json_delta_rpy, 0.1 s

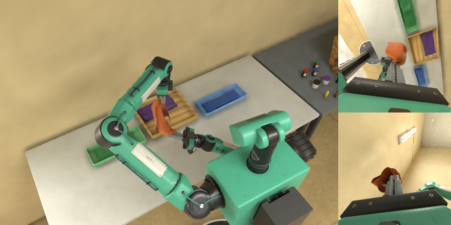R 526 115 251, 47 81 35, -86 51 -2, 2. L 564 132 490, 0 0 -100, 89 -46 0, 3. Base. Camera -326 536 1566, 58 -28 -77, -46 -89 -2

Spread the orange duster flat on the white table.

{"right": {"position": {"x": -1.9, "y": -15.2, "z": 6.4}, "rotation": {"roll": -2.7, "pitch": 1.1, "yaw": 1.8}, "grip": 0.00}, "left": {"position": {"x": -0.6, "y": 3.3, "z": -3.9}, "rotation": {"roll": -0.2, "pitch": -0.2, "yaw": -2.6}, "grip": 0.01}}
